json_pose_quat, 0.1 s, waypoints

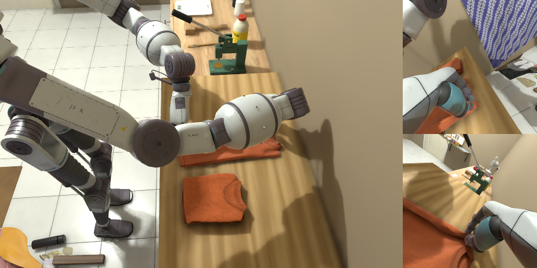R 778 -22 41, 0 0 -100, -4 100 0, 0, tips 23 51 152, 30 70 154, 5 67 153. L 451 -50 39, 1 -1 -100, -4 100 -1, 0, tips 20 -54 151, 30 -70 155, 6 -63 151. Base. Camera 485 -731 922, 4 60 -80, 100 -7 0
{"right": {"position": [0.778, -0.022, 0.041], "rotation": [0.001, 0.019, -1.000, 0.001], "gripper": 0.000, "thumb": [0.023, 0.051, 0.152], "index": [0.030, 0.070, 0.154], "middle": [0.005, 0.067, 0.153]}, "left": {"position": [0.451, -0.050, 0.039], "rotation": [0.004, -0.018, 1.000, -0.005], "gripper": 0.000, "thumb": [0.020, -0.054, 0.151], "index": [0.030, -0.070, 0.155], "middle": [0.006, -0.063, 0.151]}, "base": [0.000, 0.000, 0.000]}

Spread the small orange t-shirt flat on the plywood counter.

{"right": {"position": [0.779, -0.019, 0.040], "rotation": [0.000, 0.019, -1.000, 0.001], "thumb": [0.025, 0.076, 0.141], "index": [0.029, 0.052, 0.147], "middle": [0.007, 0.061, 0.150]}, "left": {"position": [0.451, -0.046, 0.039], "thumb": [0.025, -0.077, 0.141], "index": [0.029, -0.050, 0.146], "middle": [0.007, -0.059, 0.150]}}
